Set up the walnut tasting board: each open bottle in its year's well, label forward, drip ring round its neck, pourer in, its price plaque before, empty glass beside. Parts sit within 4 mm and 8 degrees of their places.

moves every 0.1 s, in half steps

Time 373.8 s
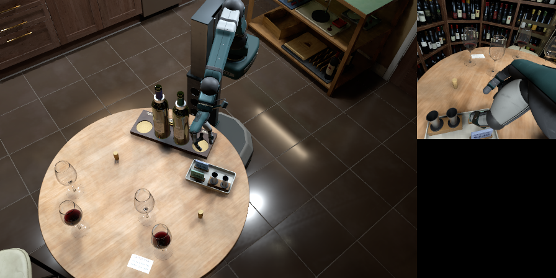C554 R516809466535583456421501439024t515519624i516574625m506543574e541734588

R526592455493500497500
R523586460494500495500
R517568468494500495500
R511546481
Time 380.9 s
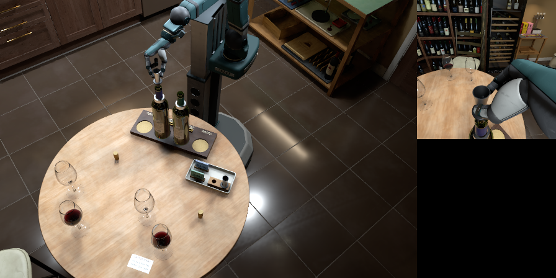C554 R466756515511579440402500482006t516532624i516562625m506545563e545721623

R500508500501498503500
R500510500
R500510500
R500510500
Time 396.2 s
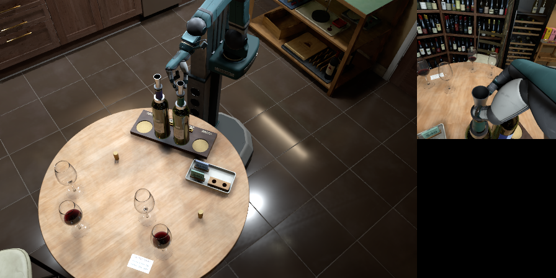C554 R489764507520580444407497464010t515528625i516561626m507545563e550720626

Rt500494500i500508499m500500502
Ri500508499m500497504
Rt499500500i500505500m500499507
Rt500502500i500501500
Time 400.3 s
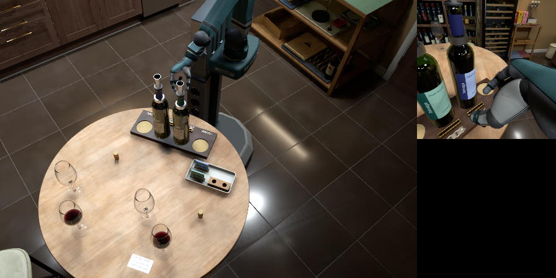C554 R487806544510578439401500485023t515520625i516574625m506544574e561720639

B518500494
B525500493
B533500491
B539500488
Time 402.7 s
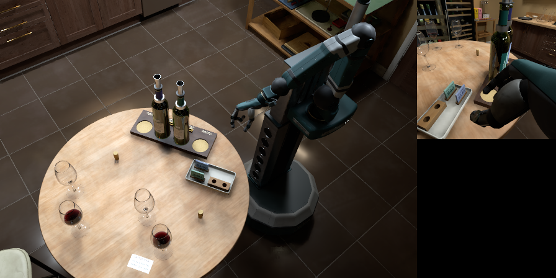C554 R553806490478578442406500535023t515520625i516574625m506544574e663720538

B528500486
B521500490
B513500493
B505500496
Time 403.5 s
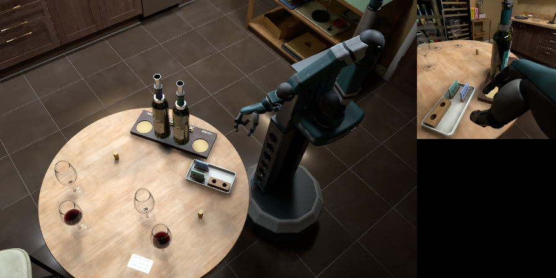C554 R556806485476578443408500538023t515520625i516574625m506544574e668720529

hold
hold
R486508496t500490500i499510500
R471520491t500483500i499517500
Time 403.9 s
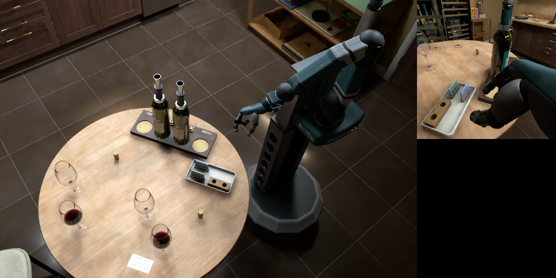C554 R555806485476578443408500538025t515519625i515575626m506544574e666720528

R448534484
R433544482
R423550480502500501500
R420552478
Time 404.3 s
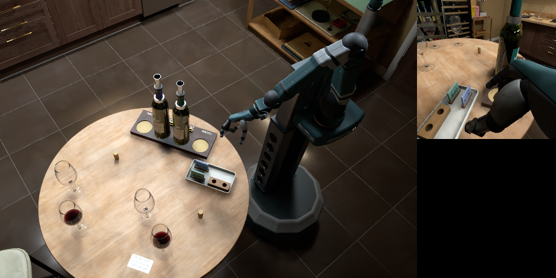C554 R542815481477579443408500538048t515504625i515590625m506544574e648721523

R418554477500500500500
R417554479500500500500
R421552481
R429546482502500501500
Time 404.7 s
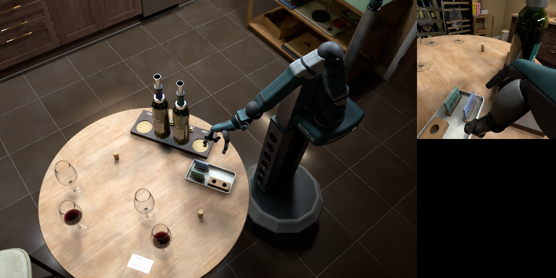C554 R524826476477579444407500538049t515503625i515590625m506544574e626727516

R444536487
R462524491
R481510498
hold
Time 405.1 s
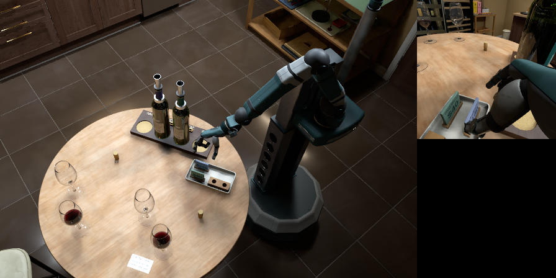C554 R516832474478580444407500537049t515503625i515590625m506544574e617732514

hold
hold
R500500500
hold
R500508496
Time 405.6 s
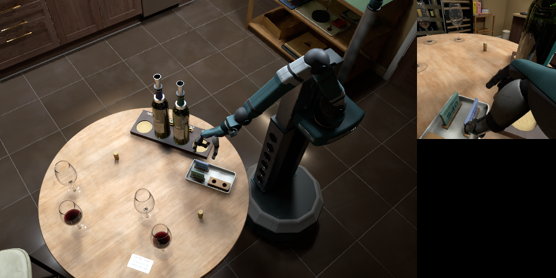C554 R516832474477580444407500538049t515503625i515590625m506544574e617732514

R496524489500498500500
R492536483503496499500
R493544481503496499500
R494542484
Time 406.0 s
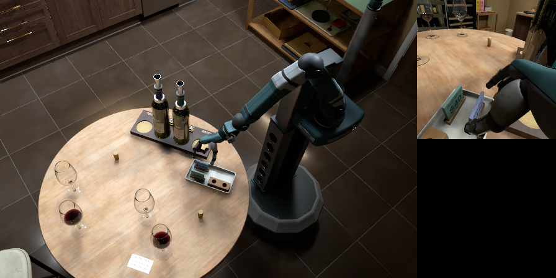C554 R514840471479580444406500535049t515503625i515590625m506544574e612735511

R495534487500498500500
R497522492
hold
R500502500
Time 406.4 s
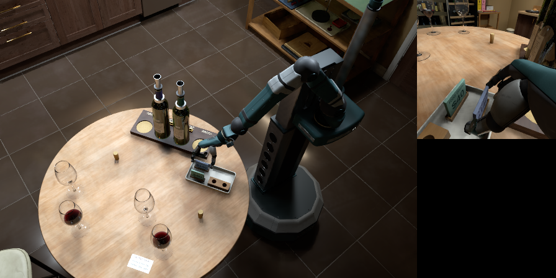C554 R514844469480580444406500535049t515503625i515590625m506544574e609738510

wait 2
Rt500504500i500496500
hold
Rt500504500i500496500
Rt500504500i500496500
Ri500495500
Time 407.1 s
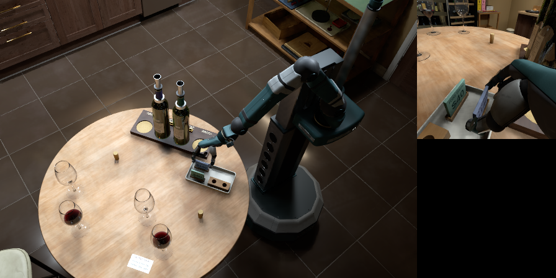C554 R514844469480580444406500535042t515507625i515586625m506544574e608738510

Rt500503500
Rt500503500i500495500
Rt500503500i500495500
Rt500501500i501497500
Rt500506500i501494500m500500498
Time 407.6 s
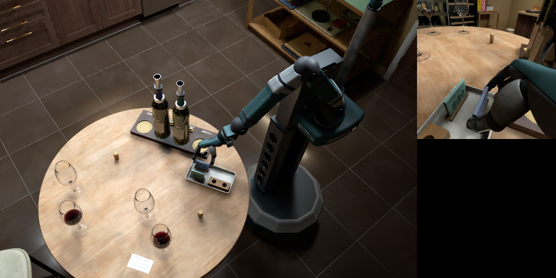C554 R514844469480580444406500535038t515509625i515582626m506544574e608738510

Rt501511499i502490499m500500497
Rt501512499i501489499m500500497
Rt501513499i501488499m500500497
Rm500500497
Rm500500497
Ri500487499m500500497
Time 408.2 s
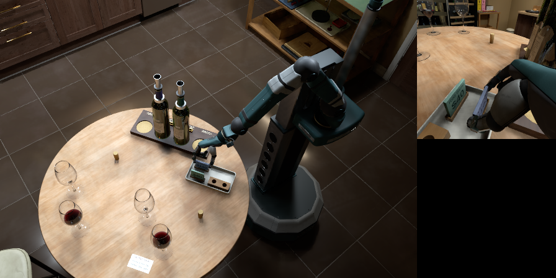C554 R514844469480580444406500535037t515511624i516581626m506544569e608738510

hold
R501490498m500500497
R501472498
R502456501m500500497
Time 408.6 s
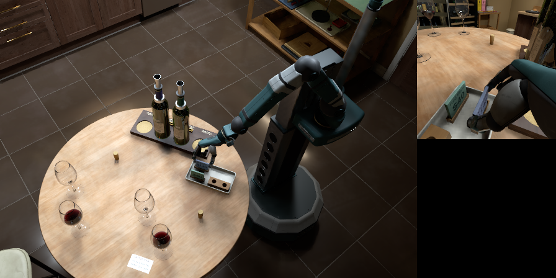C554 R514841469480580444406500535037t515511624i514581626m506544565e610737510

R504448502
R517450506
R540460510m500501499
R565468517500498500500
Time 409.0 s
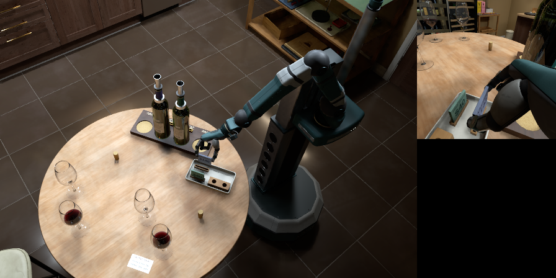C554 R518831470480580444406500535037t515511624i514580626m506544563e618731513

R586472523
R595474524
R594474522
R580478518
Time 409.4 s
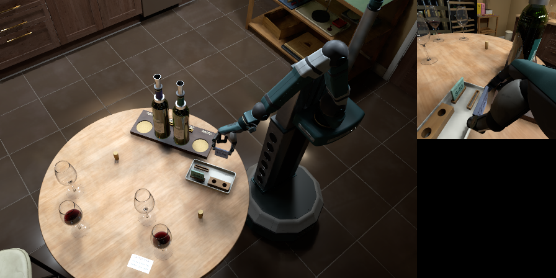C554 R534826475479580444406500534037t515511624i514580626m506545563e635724518

R558484514
R534490507501498498500
R515496500
hold
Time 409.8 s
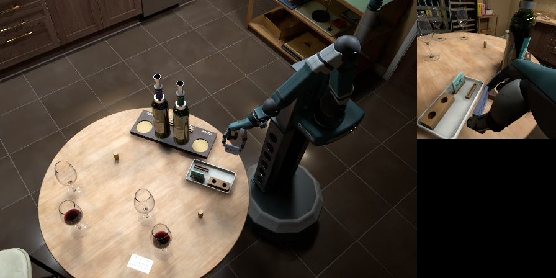C554 R545823478480580444406500533037t515511624i514580626m506545563e643721521

hold
hold
B497500499
B489500499
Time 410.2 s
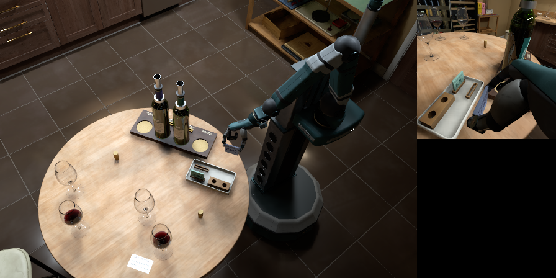C554 R545823478480580444406500533037t515511624i514580626m506545563e643721521

B476500499
B464500499
B454500498
B445500497
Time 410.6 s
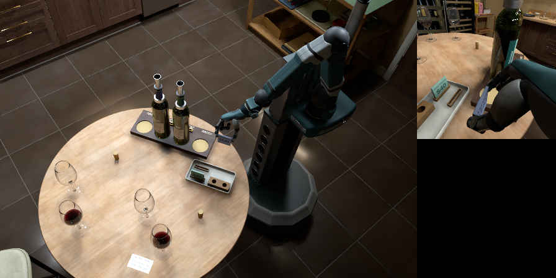C554 R536823493480580444406500534037t515511624i514580626m506545563e636721533

B438500497
B435500496
B435500496
B437500496
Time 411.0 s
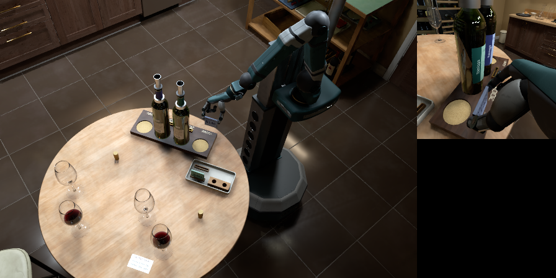C554 R521823518480580444406500535037t515511624i514580626m506545563e622721556

B441500496
B447500497
B456500498
B468500498
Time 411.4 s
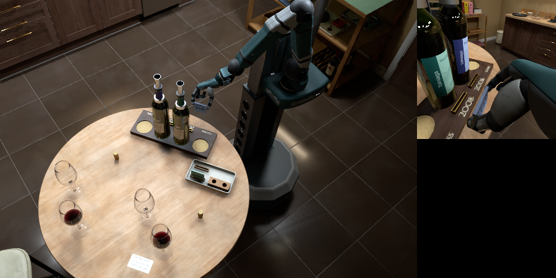C554 R510823537479580444406501535037t515511624i514580626m506545563e610721576

B480500499
hold
hold
hold
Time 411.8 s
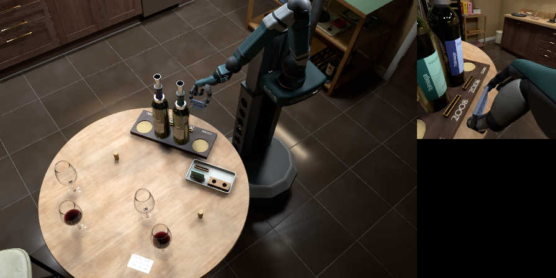C554 R508823539479580444407500536037t515511624i514580626m506545563e607721581

hold
hold
hold
R498500499
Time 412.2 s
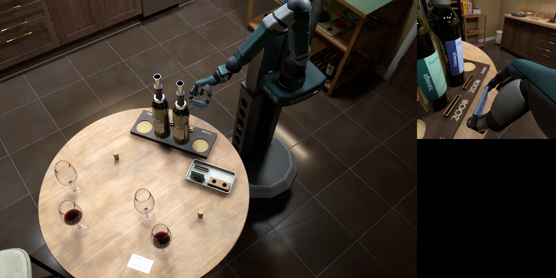C554 R508823540479580444407500536037t515511624i514580626m506545563e607721580

R483504494501500498500
R461508488
R435512478503500495500
R414514471503500493500
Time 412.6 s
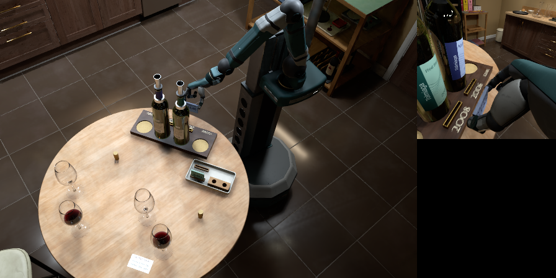C554 R498825536482582445406503535037t515511624i514580626m506545563e600723578

R402514469503500493500
R397514470503500493500
R403516470503500495500
R413518473501500494500
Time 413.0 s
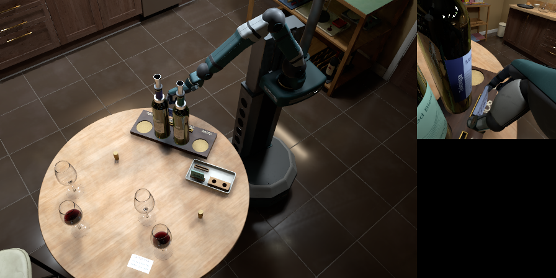C554 R477829529487584447407508535037t515511624i514580626m506545563e582731572

R441524484
R468528494t499513499i502488498
R489518499
R497506501500500500500
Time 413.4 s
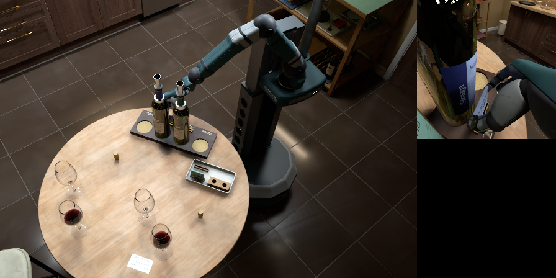C554 R471833528488584447407509535037t514511624i515580625m506545563e574737570

hold
hold
Rt502513499
hold
hold
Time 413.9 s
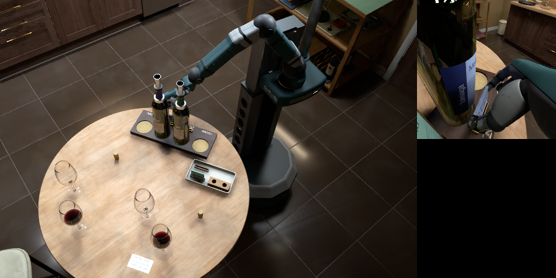C554 R471833528488584447407509535037t514511624i515580625m506545563e574737570

R501498503
hold
hold
hold
hold
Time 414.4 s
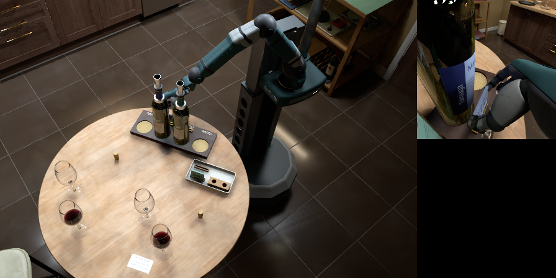C554 R471833528488584447407509535037t515511624i515580625m506545563e574737570

R498504499502500496500
R497506496501500494500
R497506496501500494500
R498506499
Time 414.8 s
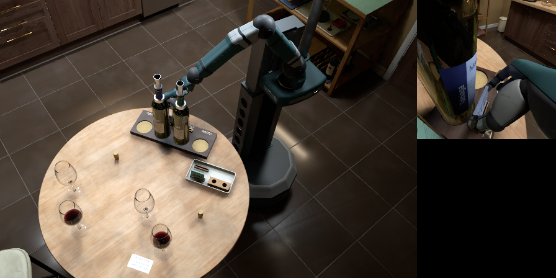C554 R471834528491585448407512536037t515511624i515580625m506545563e573738570

R499506502500500500500
R499506502
R497506501
R497506501t502513499i500488499
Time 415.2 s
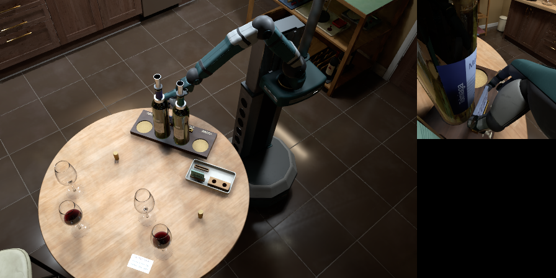C554 R470835528491585448407512536037t515511624i515580625m506545563e572738569

R497506501
R499506502
R501508503498500504500
R505510503498500510500
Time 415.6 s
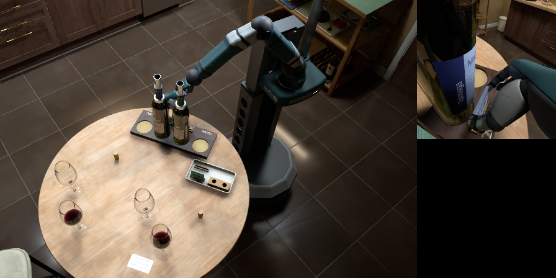C554 R470837528490585448407511536037t516511624i514581625m506545563e571739569

R508510502497500512500
R508508502495500511500
R506508501496500509500
R506508501497500507500
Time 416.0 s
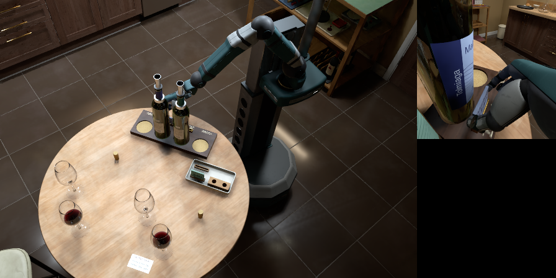C554 R471839528483582446407504536037t516511624i514581625m506545563e572739569

hold
hold
hold
Rt501506500i501493500
R500500500t500501500i500500501
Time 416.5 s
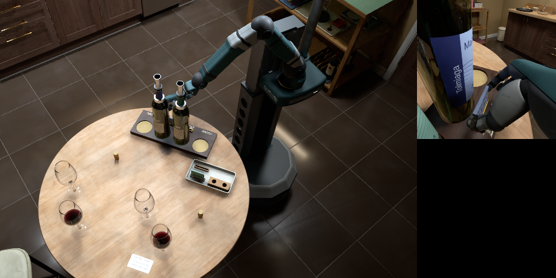C554 R472839528481581445407503536037t516511624i515581625m506545563e572739569

Rt500498500i500502500
Rt500496500i500504500
Rt500494500i500506499m500499503
Rm500500506
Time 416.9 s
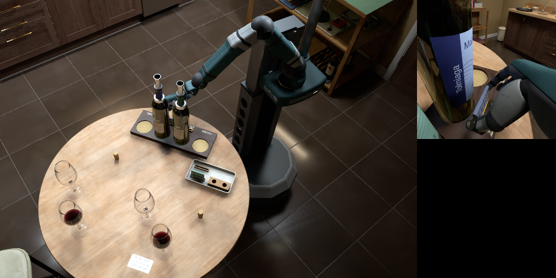C554 R472839528481581445407503536043t516507625i515586625m506545563e572739569

Rt499498500i500503500m500500506
Rm500500506
Rt500501500i501499500m500499505
Rm500499505
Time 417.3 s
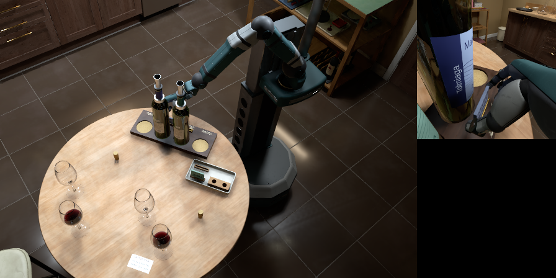C554 R472839528481581445407503536046t515505625i515588625m506544571e572739569

hold
hold
R504486511500502500500t500497500i500504500
R508470521
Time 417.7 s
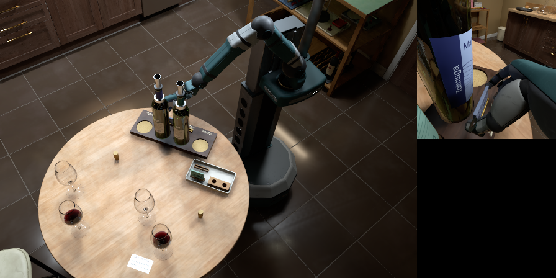C554 R472838529481581445407503536045t515505625i515588625m506543574e573738570

R512456530500504500500t500497500
R518454533500506500500
R536466532499504502500
R560484528499502502500
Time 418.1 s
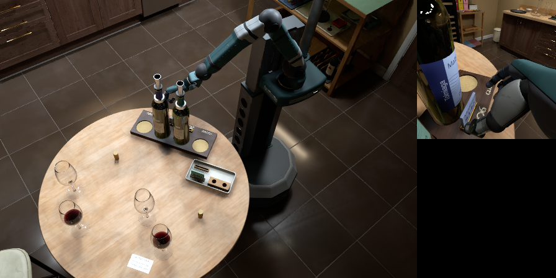C554 R475830535479581445408503539049t515503625i515591625m506543574e580732574

R582500527498502504500
R596508525496502503500
R597512523496502503500
R592512521
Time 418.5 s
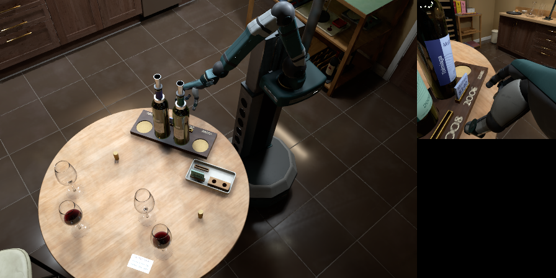C554 R495830541476579444409501541050t515503625i515591625m506543574e593726577

R572508516499500502500
R549506509
R523504502
R507502499
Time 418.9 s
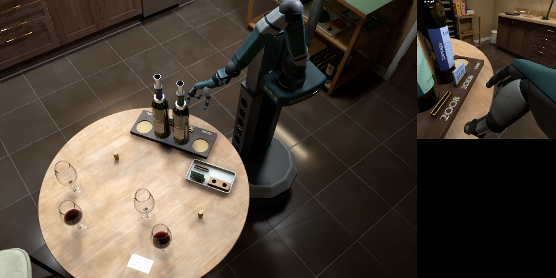C554 R506832544475579444409500541050t515503625i515591625m506543574e600723579

hold
R500500500500500500500
hold
hold
B506500500
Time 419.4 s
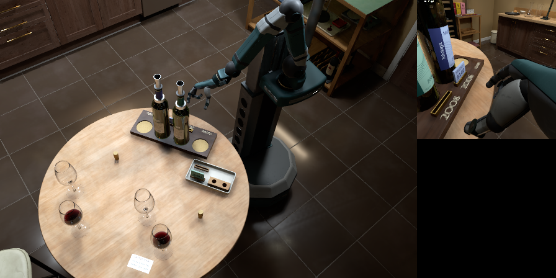C554 R507832544475579443409500541050t515503625i515591625m506543574e600723579

B517500501
B529500502
B539500503
B549500504
